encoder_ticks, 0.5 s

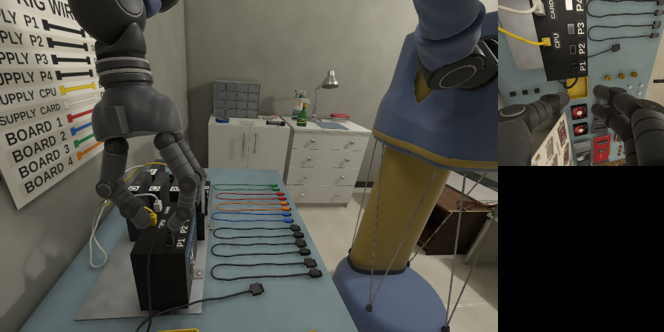R joints 140 45 119 72 48 48 64, 511 -999 1026, 17 18 -97, 8 98 20, 33, tips 0 -28 177, 15 27 178, -15 27 178. Torso joints 685. Base. Camera 787 -902 1231, -91 9 -41, 7 100 7
3645,2559,3407,2872,2591,2593,2772,33,0,-28,177,15,27,178,-15,27,178,685,0,0,2048

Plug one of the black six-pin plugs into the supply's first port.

3684,2550,3409,2931,2495,2512,2923,33,0,-29,177,15,27,178,-15,27,178,685,0,0,2048
